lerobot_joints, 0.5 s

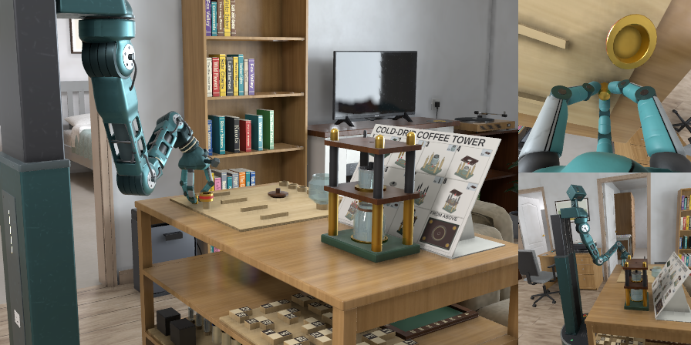R joints -40 15 110 -32 -98 -138, 423 211 847, 0 0 -100, -97 24 0, 14, tips 0 -16 151, 13 8 151, -13 8 151. Torso joints 643. Base. Camera -512 -1496 1273, 56 81 -18, 82 -57 -1
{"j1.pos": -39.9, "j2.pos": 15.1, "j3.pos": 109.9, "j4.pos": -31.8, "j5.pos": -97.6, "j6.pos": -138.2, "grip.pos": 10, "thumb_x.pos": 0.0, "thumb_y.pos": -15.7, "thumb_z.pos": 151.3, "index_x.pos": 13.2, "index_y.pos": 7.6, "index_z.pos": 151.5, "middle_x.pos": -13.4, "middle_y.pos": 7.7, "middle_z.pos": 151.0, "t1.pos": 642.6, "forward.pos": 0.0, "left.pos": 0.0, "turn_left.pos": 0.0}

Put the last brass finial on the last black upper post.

{"j1.pos": -39.9, "j2.pos": 16.0, "j3.pos": 111.3, "j4.pos": -32.0, "j5.pos": -99.5, "j6.pos": -139.4, "grip.pos": 0, "thumb_x.pos": 0.0, "thumb_y.pos": -1.3, "thumb_z.pos": 143.7, "index_x.pos": -5.9, "index_y.pos": -3.9, "index_z.pos": 139.3, "middle_x.pos": 4.9, "middle_y.pos": -2.9, "middle_z.pos": 139.9, "t1.pos": 642.7, "forward.pos": 0.0, "left.pos": 0.0, "turn_left.pos": 0.0}
